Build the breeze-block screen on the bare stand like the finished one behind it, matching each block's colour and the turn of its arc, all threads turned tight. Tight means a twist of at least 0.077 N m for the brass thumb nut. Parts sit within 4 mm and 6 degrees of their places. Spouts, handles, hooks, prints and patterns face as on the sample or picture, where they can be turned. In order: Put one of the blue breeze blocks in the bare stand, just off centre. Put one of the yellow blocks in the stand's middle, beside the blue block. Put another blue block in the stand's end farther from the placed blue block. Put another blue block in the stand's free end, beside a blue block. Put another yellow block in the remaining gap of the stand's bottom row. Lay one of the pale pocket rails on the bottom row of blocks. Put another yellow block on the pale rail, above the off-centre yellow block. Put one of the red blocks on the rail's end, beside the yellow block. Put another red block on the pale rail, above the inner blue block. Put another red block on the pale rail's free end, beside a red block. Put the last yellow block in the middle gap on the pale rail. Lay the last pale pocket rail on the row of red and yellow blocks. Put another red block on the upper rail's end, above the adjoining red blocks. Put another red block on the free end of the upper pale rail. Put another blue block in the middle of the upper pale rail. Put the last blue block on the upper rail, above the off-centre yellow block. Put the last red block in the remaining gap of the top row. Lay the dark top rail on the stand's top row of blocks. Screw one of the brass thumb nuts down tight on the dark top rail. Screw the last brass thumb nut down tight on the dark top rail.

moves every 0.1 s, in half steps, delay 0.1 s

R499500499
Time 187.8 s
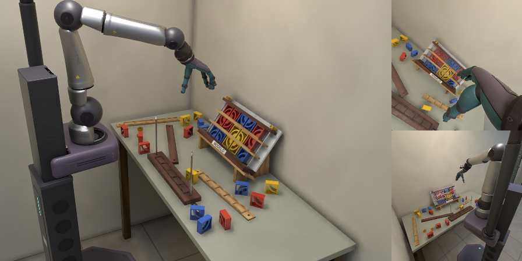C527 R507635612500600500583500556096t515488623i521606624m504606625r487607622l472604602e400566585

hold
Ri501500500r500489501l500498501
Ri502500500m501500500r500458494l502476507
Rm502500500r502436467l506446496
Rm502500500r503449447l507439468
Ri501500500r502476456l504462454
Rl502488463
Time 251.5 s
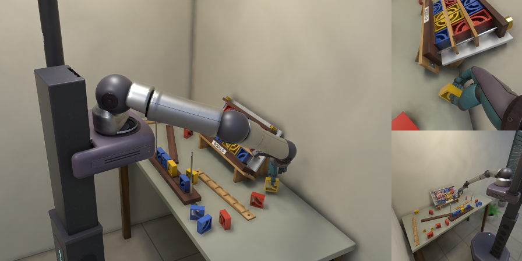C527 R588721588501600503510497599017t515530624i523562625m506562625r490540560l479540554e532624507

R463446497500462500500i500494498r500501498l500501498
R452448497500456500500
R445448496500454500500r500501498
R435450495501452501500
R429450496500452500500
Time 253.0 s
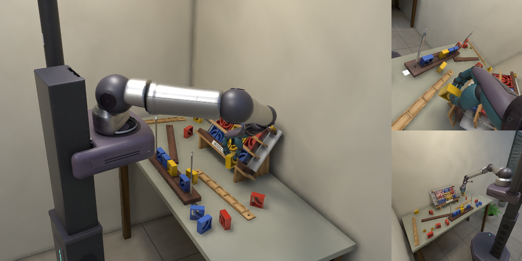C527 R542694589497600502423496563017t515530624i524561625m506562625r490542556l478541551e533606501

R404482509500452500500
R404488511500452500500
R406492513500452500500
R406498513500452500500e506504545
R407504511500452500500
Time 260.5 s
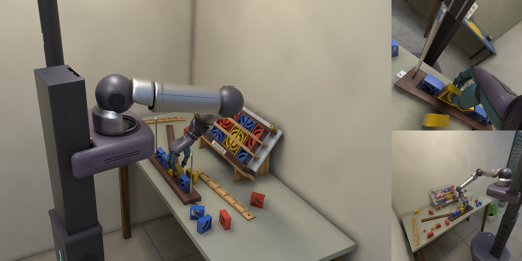C527 R492716596493600498412493454016t515531624i524563625m506563625r490541557l479541551e532619540

Ri499496499r500501499
hold
hold
R499500499499500501500
R500500500498500506500
R500502500495500512500
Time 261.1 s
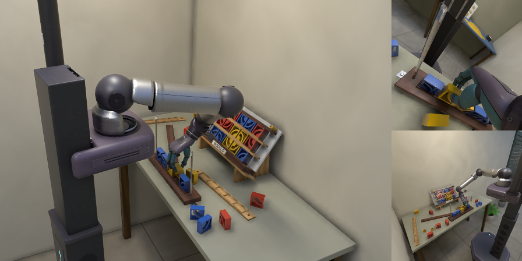C527 R492716596493600498412493454016t516532624i523563625m506563625r490542556l478542551e532619540

R503504500491502516500
R503506500490502520500t500508498r500501500
R504506501487502523500
R504506501489502522500
R503504500491502519500
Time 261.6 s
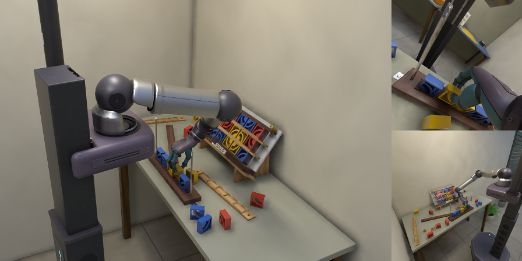C527 R492717596481598493413480455016t515532624i523563625m506563625r490543556l478542551e530624542

R501502499
R500500497498500506500
hold
hold
Rt500507498i500497499m500496498
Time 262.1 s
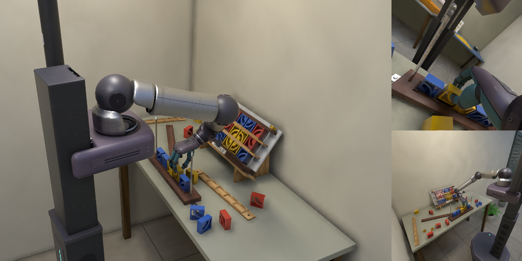C527 R492717596473596489415471457016t515531624i523563625m506563625r490543556l478542551e529628544

hold
hold
R500504497t500509497m500495498
R501508499499502499500
R500512497i499496499
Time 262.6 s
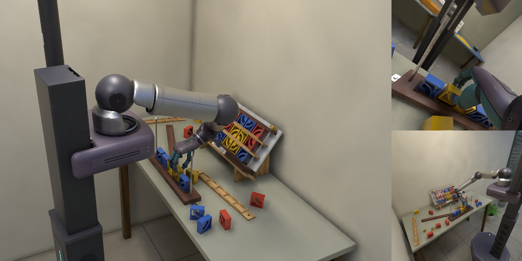C527 R492717596473596489415471457016t515531624i524562625m506563625r490543556l478542551e529628544

R499512499t500509498
R499508499500500500500
R499506499t500507499i500497500m500496499
Rt500502500i500499500m500499500
R500502497t500499500i500501500m500501500
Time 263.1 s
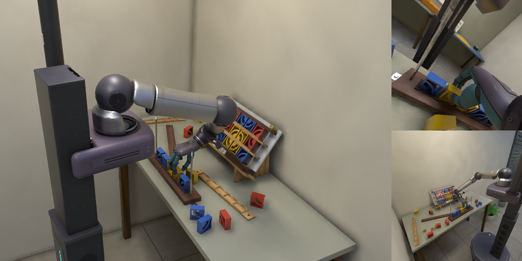C527 R492720596473596488414471458016t515531624i523562625m506563625r490543556l478542551e528629545

Rt500497499i500503499m500503499
Rt500495499i500505499m500505499
Rt500492500i500508500m500507500r500498503l500499504
R499500499t500491501r500497504l500499503
Rt500495501r500499505l501498506
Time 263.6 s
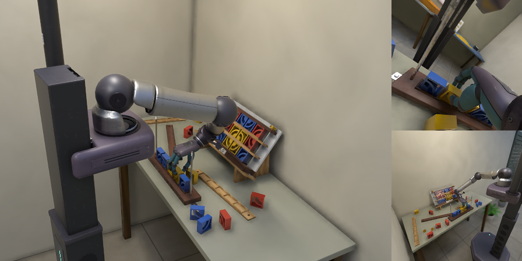C527 R492720596473596488414471458027t515526624i523568625m506568625r490543557l478541551e528629545

Rt500499500r500499503l500499503
hold
R500498497r500500502l500500502
R500490497r500500502
R501482499r500500502
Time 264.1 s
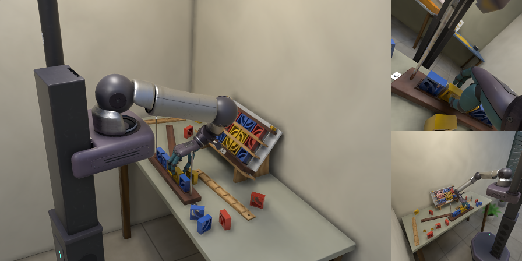C527 R492720596473596488414471458034t515522624i523571625m506571625r490540562l478540557e528630545

R506474500r500500502l501500502
R513470501r500500502
R517472499r500500502
R517476499
R511486499
